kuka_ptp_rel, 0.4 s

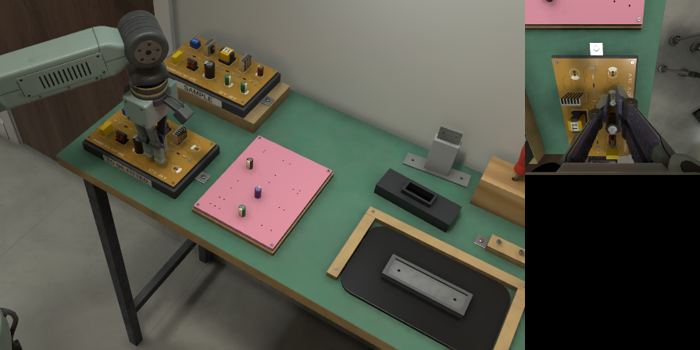R joints -77 101 81 99 77 97 55, 680 227 922, 1 0 -100, -98 -22 -1, 10. Torso joints 618. Camera 250 -435 1728, 49 45 -75, 71 -71 4

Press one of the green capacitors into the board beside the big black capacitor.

PTP_REL {A1 -0.11, A2 -0.44, A3 0.71, A4 0.47, A5 0.51, A6 -0.70, A7 -2.08}
GRIP(0.0)
